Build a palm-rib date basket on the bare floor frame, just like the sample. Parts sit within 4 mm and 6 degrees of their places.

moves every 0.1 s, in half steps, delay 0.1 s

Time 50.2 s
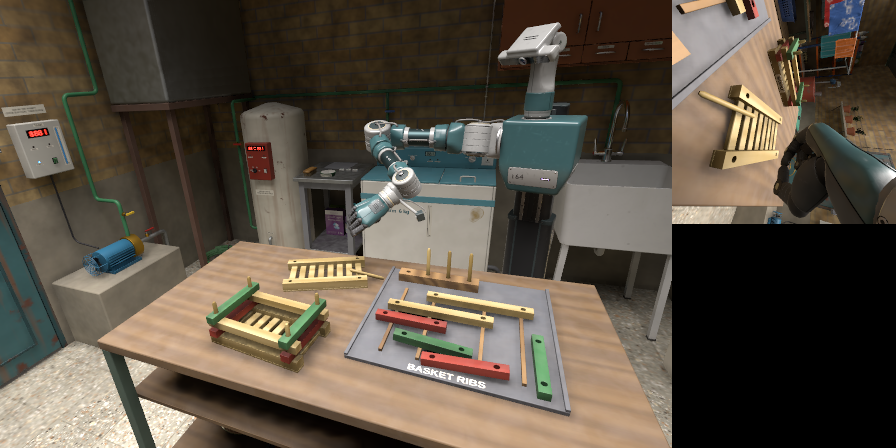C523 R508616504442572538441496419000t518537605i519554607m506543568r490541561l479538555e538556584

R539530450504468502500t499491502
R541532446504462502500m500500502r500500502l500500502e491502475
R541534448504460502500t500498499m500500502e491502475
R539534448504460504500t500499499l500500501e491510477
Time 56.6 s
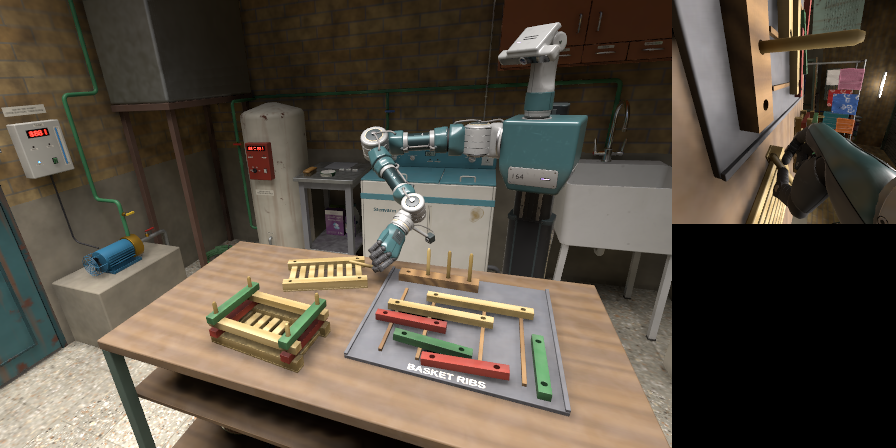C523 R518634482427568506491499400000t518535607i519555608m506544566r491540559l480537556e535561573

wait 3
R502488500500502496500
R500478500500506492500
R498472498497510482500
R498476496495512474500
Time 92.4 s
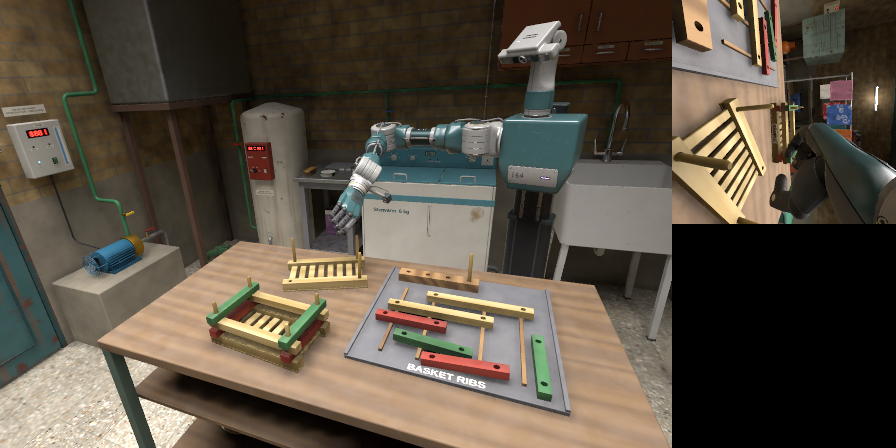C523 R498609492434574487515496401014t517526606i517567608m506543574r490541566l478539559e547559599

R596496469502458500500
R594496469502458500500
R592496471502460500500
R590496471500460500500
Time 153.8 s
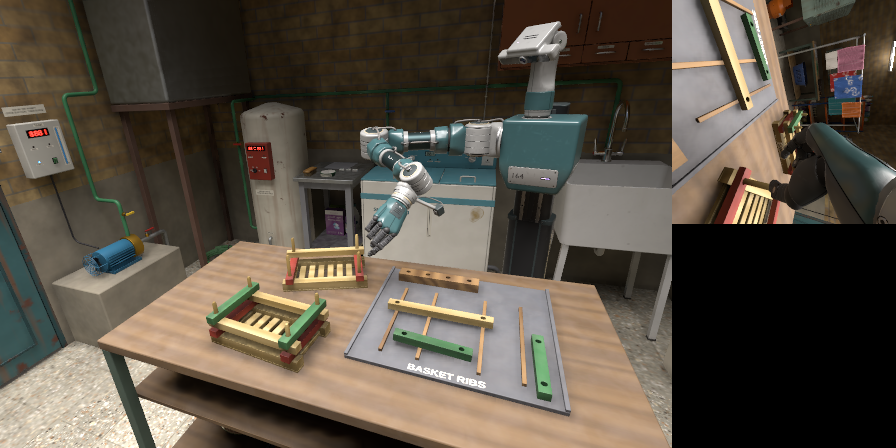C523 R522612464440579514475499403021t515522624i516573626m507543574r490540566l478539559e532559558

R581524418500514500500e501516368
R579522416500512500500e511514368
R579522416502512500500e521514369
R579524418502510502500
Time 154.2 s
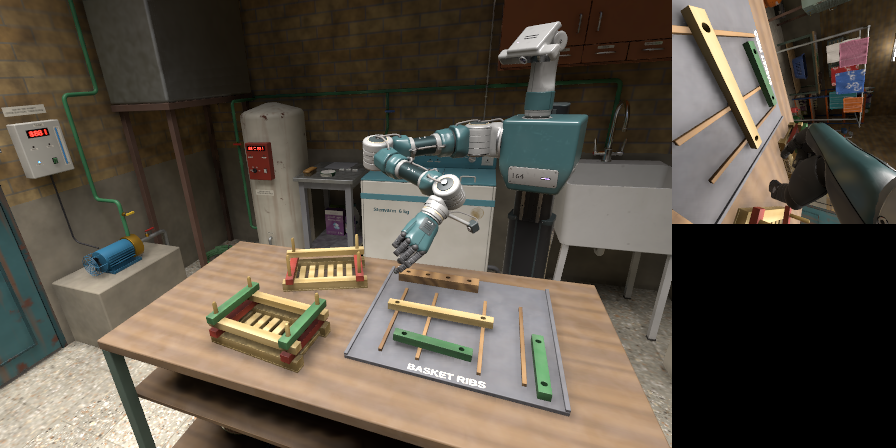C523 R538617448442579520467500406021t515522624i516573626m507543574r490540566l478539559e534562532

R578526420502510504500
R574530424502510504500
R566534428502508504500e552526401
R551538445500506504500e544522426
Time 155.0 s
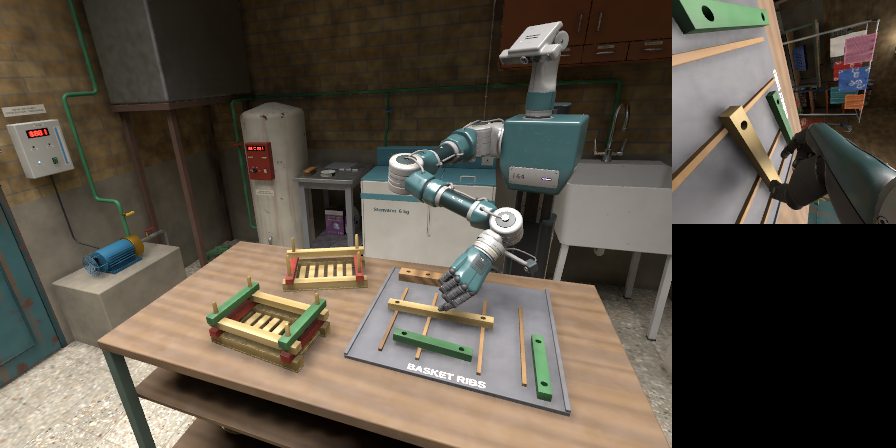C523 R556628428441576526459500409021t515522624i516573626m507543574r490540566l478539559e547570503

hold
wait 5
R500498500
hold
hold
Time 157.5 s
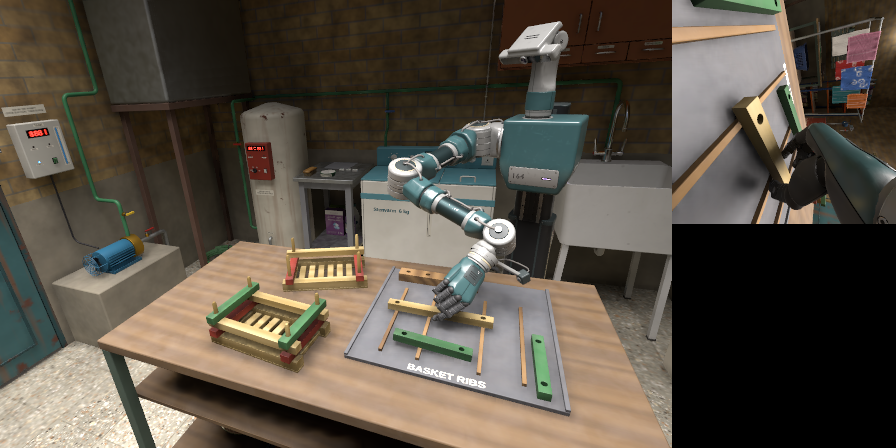C523 R553635429441577526459500409020t515523624i516571626m507543574r490540566l478539559e547574504

Rt500504500i500494500
Rt500504500i500496500
Ri500496500
Rt500504500i500495500
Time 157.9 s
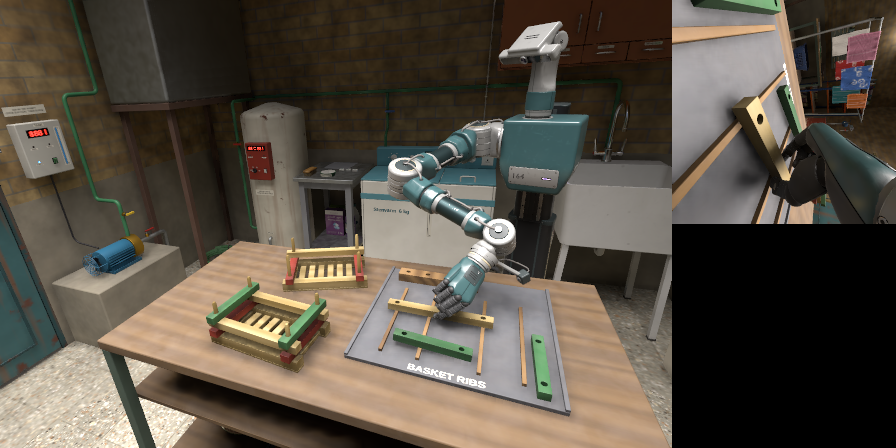C523 R553635429441577526459500409011t515528624i516565625m507543574r490540566l478539559e547574504

Rt500504500i500496500
Rt500501500i499500500
Rt500503499i500496499
Rt500508498i501491497m500500497r500500497l501501498
Rt501509498i502489497
Rt501510497m500500497r500500497l501500497
Rm500500497r500500497l500500498
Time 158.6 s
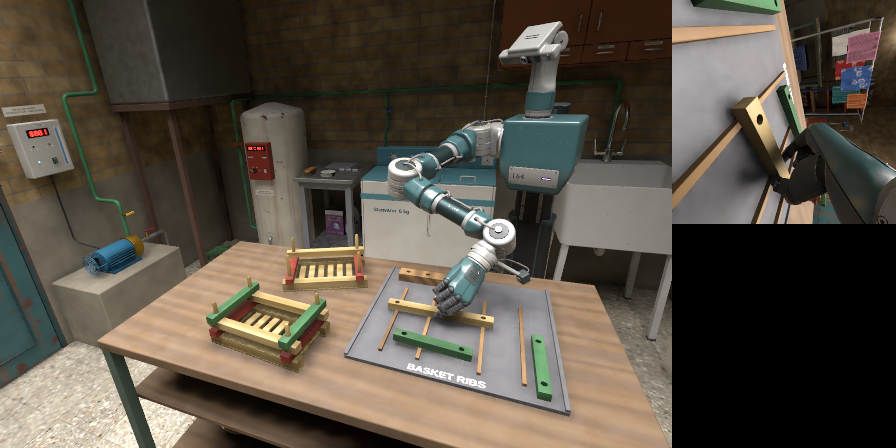C523 R553635429441577526459500409008t515529624i516562625m507543572r490540563l479540557e547574504

Rm500500497l500500498
Rm500500497r500500497l500500498
Rm500500497r500500497l500501498
hold
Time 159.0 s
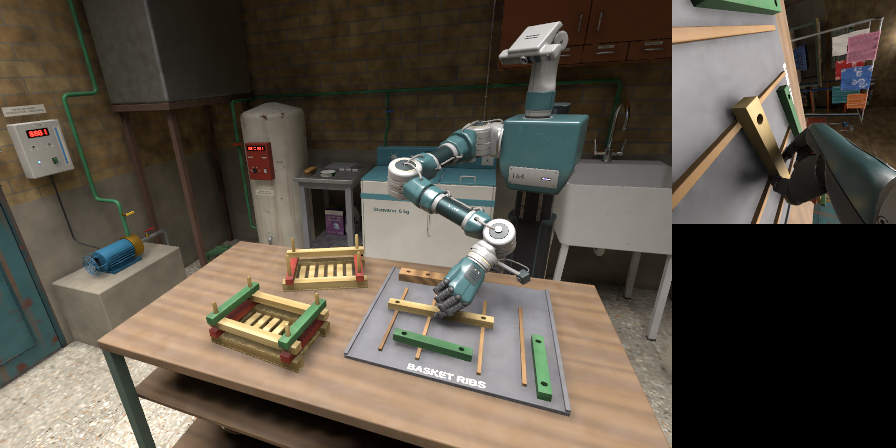C523 R553635429441577526459500409008t515530624i516562625m507544567r491540559l479540554e547574504

Rm500500497r499501498l501499500
Rl501499500
hold
Rr500500499l501499500
Rt500510498
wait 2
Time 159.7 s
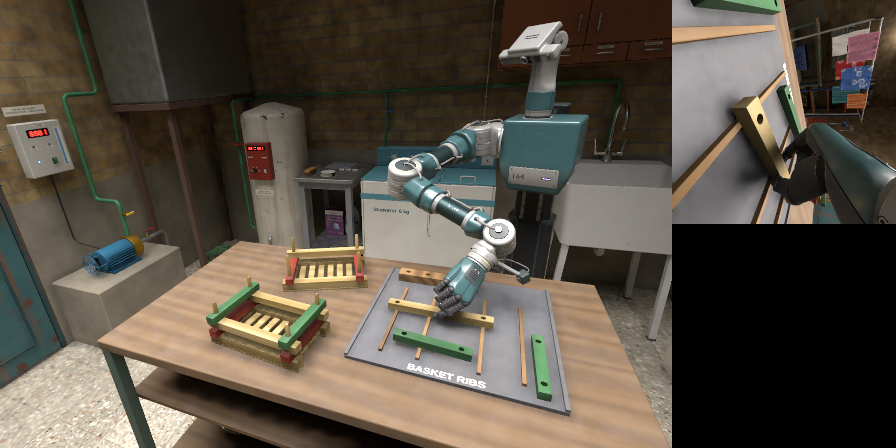C523 R553635429441577526459500409008t515530624i516562625m507543565r490541558l479539554e547574504

hold
hold
hold
R502484500
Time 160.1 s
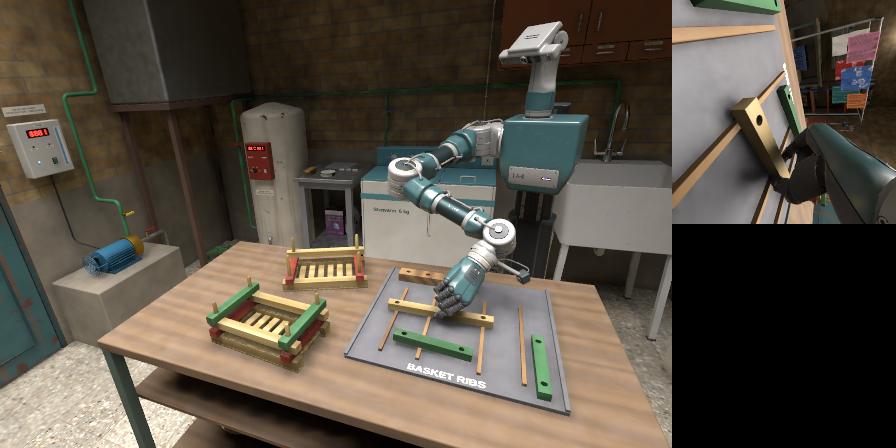C523 R553635429441577526459500409008t515530624i516562625m507543565r490541558l479539554e547574504

R500466502
R485450511500498500500
R469448524500494500500e470466540
R444450541500492500500e458462566
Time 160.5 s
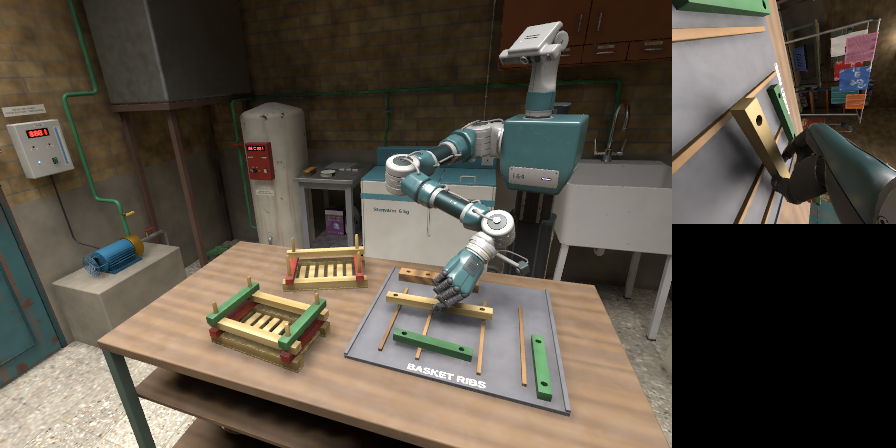C523 R550627431441577525461500408008t515530624i516562625m507543565r490541558l479539554e544570508

R427456554500488500500e453462588
R417460560500486500500e454468604
R415464561500484500500e462472608
R415468561500484502500e470474611
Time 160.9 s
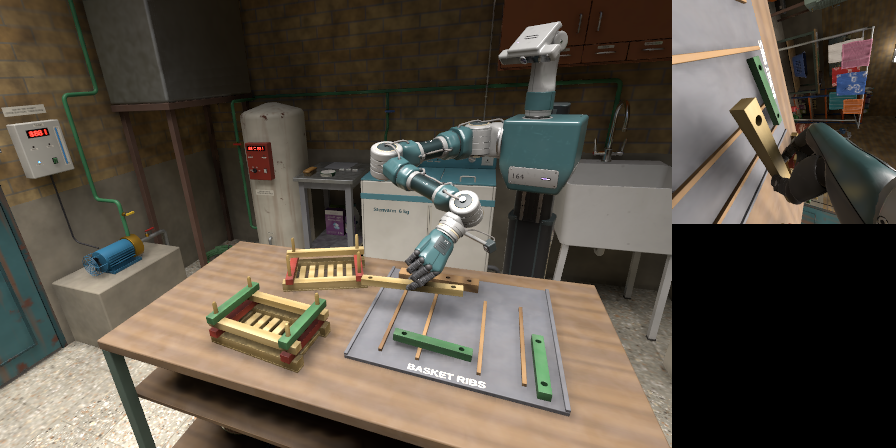C523 R534619442439577519469500405008t515530624i516562625m507543565r490541558l479539554e535563528

R414472563500484502500e478478613
R412472563500484500500e486480613
R412468563500484500500e492480612
R412470563500484500500e500486606
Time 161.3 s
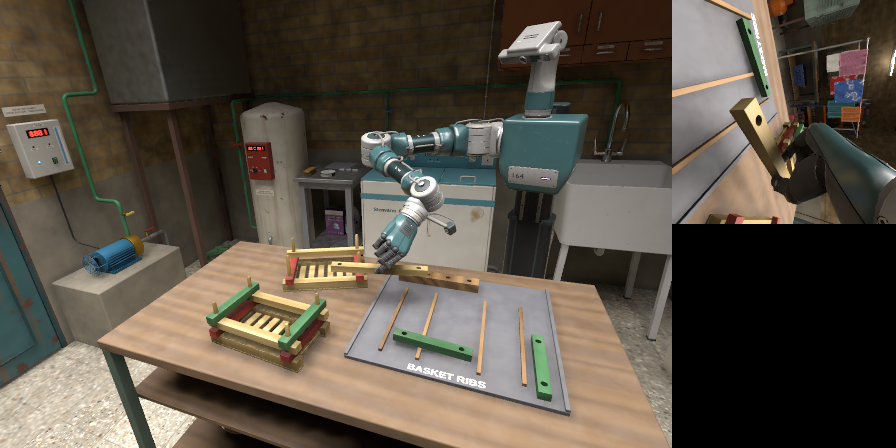C523 R516614454437576512480499402008t515530624i516562625m507543565r490541558l479539554e532558550

R414472563500484500500
R412472563500484500500
R412474563500484500500
R417480560500486500500e516490567
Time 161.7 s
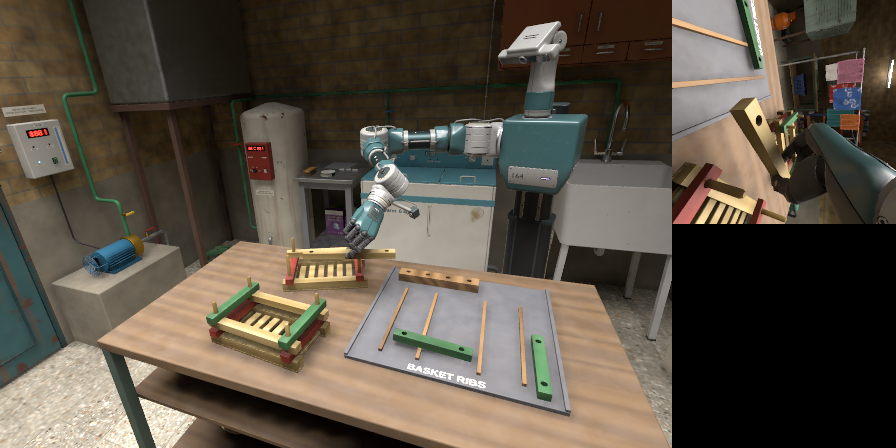C523 R498609466436576505491500400008t515530624i516562625m507543565r490541558l479539554e534557569

R425486554498490500500e515492555
R444502541500494502500e510498535
R460514530500496502500
R481512515
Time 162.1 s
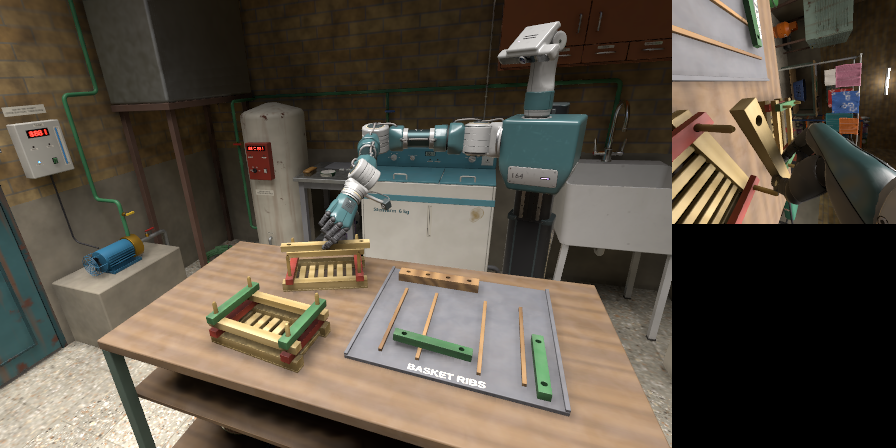C523 R485608475435576501497499400008t515530624i516562625m507543565r490541558l479539554e536556576

hold
hold
hold
hold
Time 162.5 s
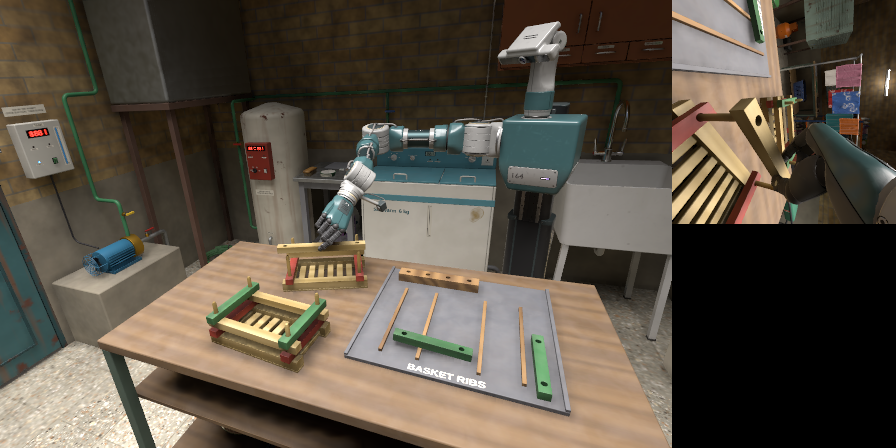C523 R484609476435576501497499400008t515530624i516562625m507543565r490541558l479539554e536556577

hold
R504500500
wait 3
R504504498
R506508496498502498500
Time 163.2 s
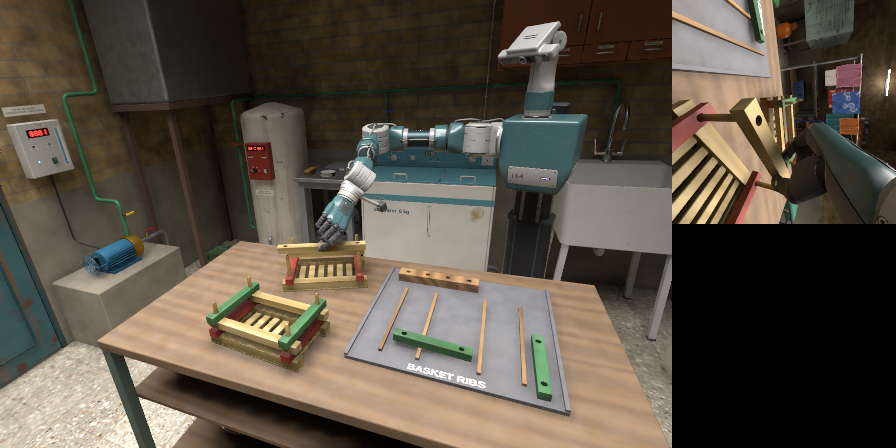C523 R484609476435576501497499400008t515530624i516562625m507543565r490541558l479539554e536557577

R506510496
R506508498
R504508500
R504508500
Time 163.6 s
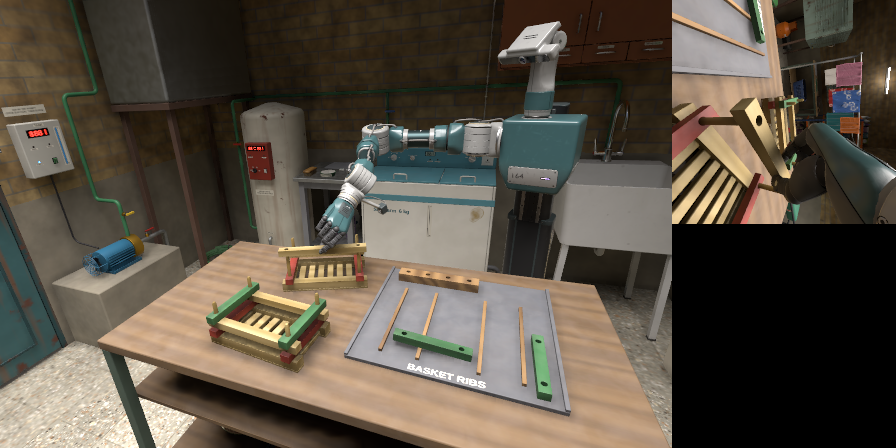C523 R485612475436577501496498400008t515530624i516562625m507543565r490541558l479539554e536557576

R502508500
R504508500
hold
hold
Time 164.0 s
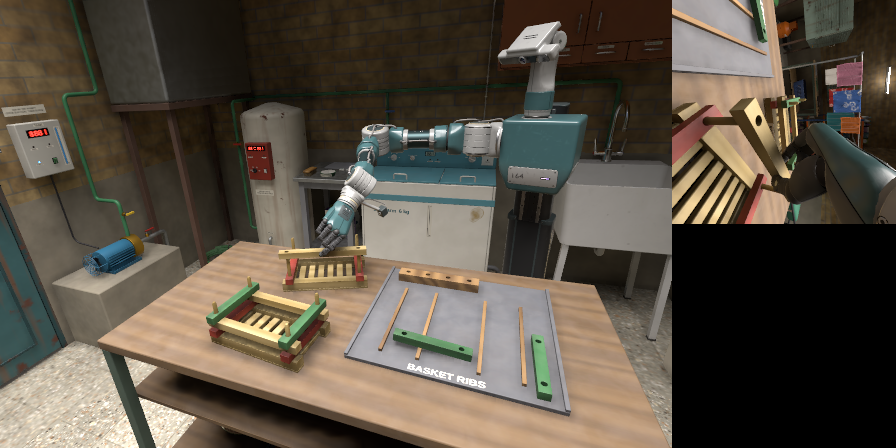C523 R485614475436577501496498400008t515530624i516562625m507543565r490541558l479539554e535558576

hold
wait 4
R502516502
R502532502
R502544502
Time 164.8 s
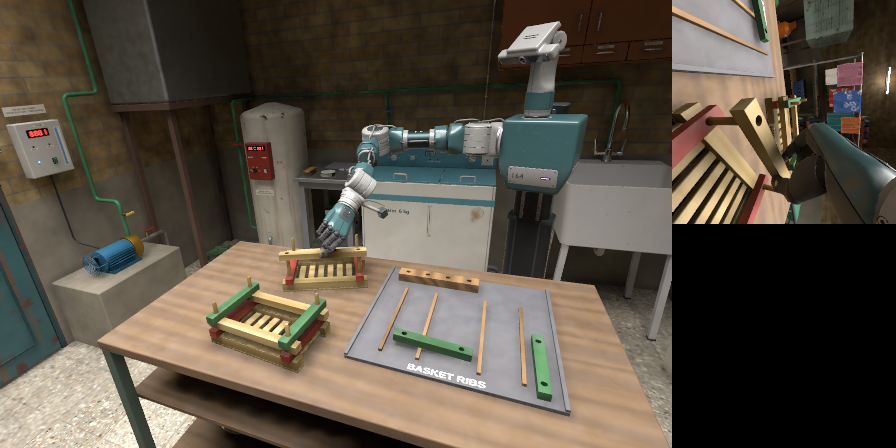C523 R485617475436577501496498400008t515530624i516562625m507543565r490541558l479539554e535559576

R502540500
R504542500
R504540500
R504530498
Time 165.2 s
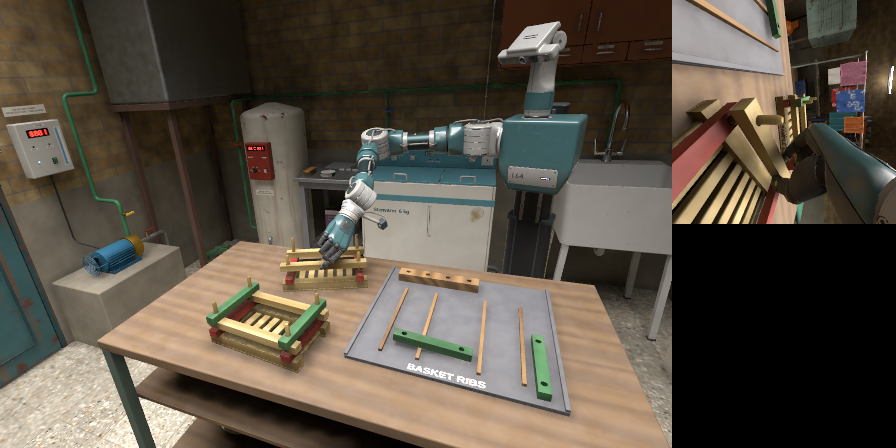C523 R485626475436577501496498400008t515530624i516562625m507543565r490541558l479539554e535562574

R504520500
hold
hold
hold
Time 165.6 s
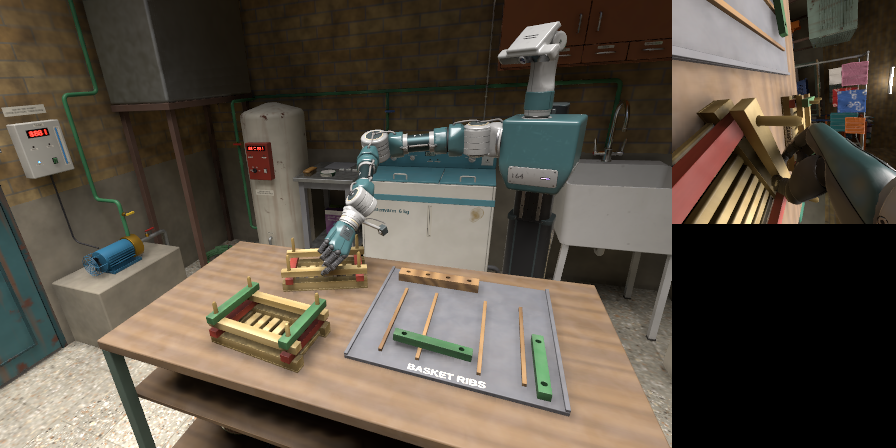C523 R485628475436577501496498400008t515530624i516562625m507543565r490541558l479539554e535563574

R502500500
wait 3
Rt501505499i501495499
Rt501500500i500499500
Rt500499500i500501500
Rt500498500i500502500
Rt500498500i500502500
Rt500497500i500503500
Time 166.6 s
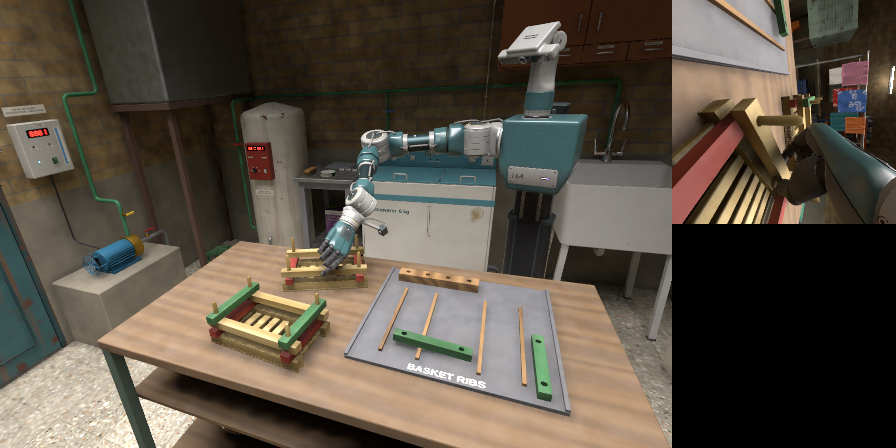C523 R485628475436577501496498400012t515527624i516565626m507543565r490541558l479539554e535563574

Rt500494500i499507500m500500502r500500502l500500502
Rm500500506r500498503l500500503
Rr500500505
Rm499500506r500500504
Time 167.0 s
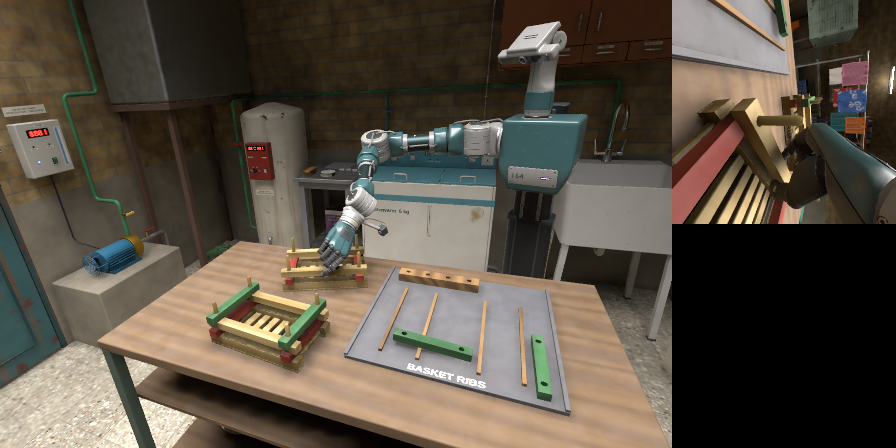C523 R485628475436577501496498400020t514522624i515571626m507543570r490539561l479539556e535563574

Rm499500502l500500502
Rm500500502r500500502
Rm500500502r500500502l500500502
hold
Rr500500502
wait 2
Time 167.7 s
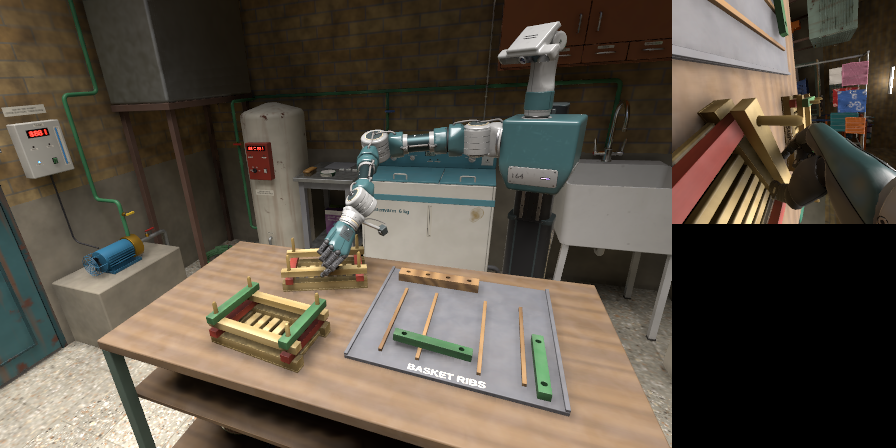C523 R485628475436577501496498400021t514522624i515572626m506543574r490540566l479539559e535563574

R506470498t501502500i501496500
R512444493500498502500t501507499i501492499m500501499r500501499l500501499e500474506
R535430474500490500500t500502500i500497500m500501501r500501500l500500501e500472504
R563444455500482500500t500501500l500500501e495480488
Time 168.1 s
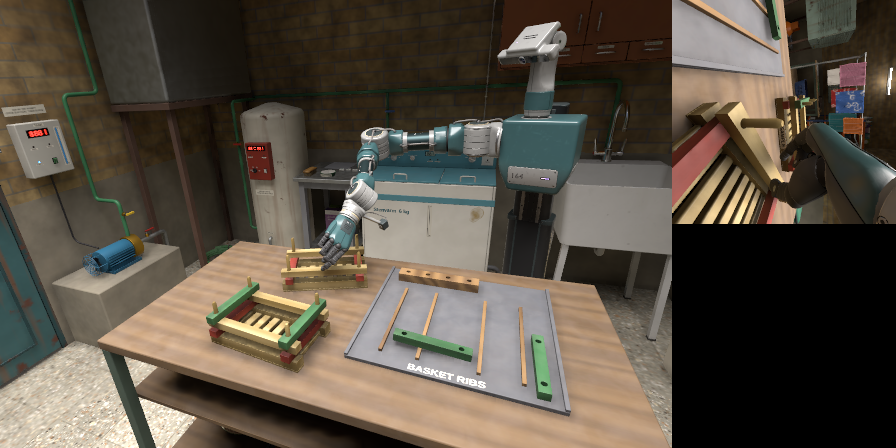C523 R487620473435576499499498400014t515526624i516566625m506544573r490540566l479539559e535559574

R581464440500478498500m500500501
R588482433500476498500i500501500
R590496431500474498500
R590502433500472498500
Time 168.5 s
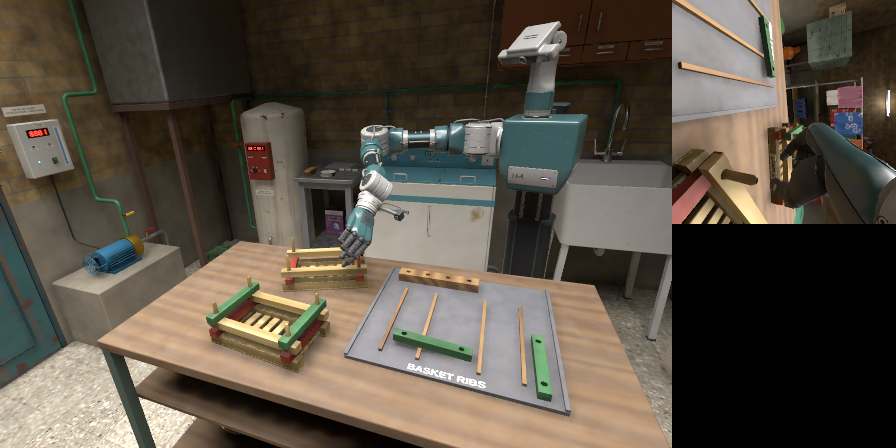C523 R503615460437577489515498401016t515525624i515568626m506544574r490541566l478539560e533558568

R592506433502470498500
R592504433502470498500e491496447
R592506431500468498500e491494441
R590504431500468498500e493494440
